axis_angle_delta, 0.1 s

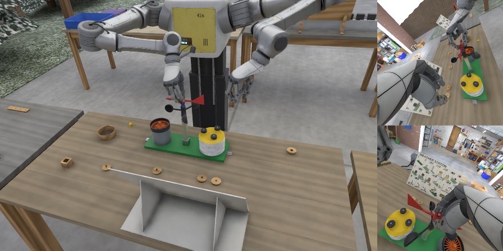R 497 58 270, 0 24 -97, 100 2 0, 14, tips 16 34 134, 26 64 135, 7 64 135, -11 47 60. L 525 303 322, 0 0 -100, -56 83 0, 24, tips 15 -31 134, 25 -70 136, 7 -71 135, -11 -44 71. Base. Camera 1404 446 847, -75 -30 -59, -33 94 -7

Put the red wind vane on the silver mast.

right position: -0.1 0.0 -0.4; gripper: 0.0; thumb: 0.1 0.8 -0.2; index: -0.1 -0.5 -0.2; middle: 0.0 -0.4 -0.2; ring: 0.0 0.0 0.0
left position: 0.0 0.0 0.0; gripper: 2.3; thumb: 0.0 0.0 0.0; index: 0.0 0.0 0.0; middle: 0.0 -0.1 0.0; ring: 0.0 0.0 0.0
base: 0.0 0.0 0.0
